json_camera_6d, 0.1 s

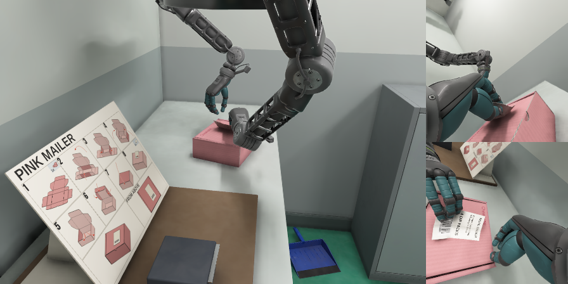R 26 -129 1358, 10 88 47, -85 32 -41, 13, tips 15 33 124, 21 61 125, 4 62 125, -13 62 122. L 95 -62 1247, -10 28 96, 6 96 -27, 0, tips 16 -41 123, 22 -51 125, 4 -53 125, -12 -54 120. Base. Camera 1358, 1 -92 -40
{"right": {"position": [0.026, -0.129, 1.358], "rotation": [0.510, 0.359, -0.782, -0.855, 0.316, -0.412], "gripper": 0.013, "thumb": [0.015, 0.033, 0.124], "index": [0.021, 0.061, 0.125], "middle": [0.004, 0.062, 0.125], "ring": [-0.013, 0.062, 0.122]}, "left": {"position": [0.095, -0.062, 1.247], "rotation": [0.992, -0.033, 0.118, 0.064, 0.961, -0.271], "gripper": 0.000, "thumb": [0.016, -0.041, 0.123], "index": [0.022, -0.051, 0.125], "middle": [0.004, -0.053, 0.125], "ring": [-0.012, -0.054, 0.120]}, "base": [0.000, 0.000, 0.000]}

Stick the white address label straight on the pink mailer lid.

{"right": {"position": [0.025, -0.129, 1.358], "rotation": [0.510, 0.359, -0.782, -0.855, 0.316, -0.412], "gripper": 0.013, "thumb": [0.015, 0.033, 0.125], "index": [0.021, 0.061, 0.126], "middle": [0.004, 0.062, 0.126], "ring": [-0.013, 0.062, 0.122]}, "left": {"position": [0.105, -0.065, 1.254], "rotation": [0.972, -0.076, 0.224, 0.135, 0.956, -0.261], "gripper": 0.000, "thumb": [0.017, -0.048, 0.121], "index": [0.020, -0.042, 0.121], "middle": [0.004, -0.052, 0.124], "ring": [-0.012, -0.052, 0.120]}, "base": [0.000, 0.000, 0.000]}
